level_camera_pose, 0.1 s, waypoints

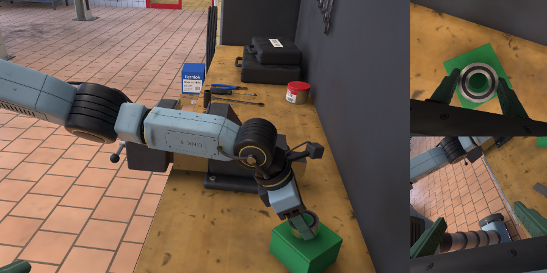R -179 173 157, -5 65 76, 89 38 -26, 110. L 208 474 485, 54 84 -2, -5 1 -100, 60. Camera 1449, 1 51 86, 100 -2 0
R455543289495565576589538474110 L552618371554584498495501400060

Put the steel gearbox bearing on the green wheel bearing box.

L552622371554584498495501400055
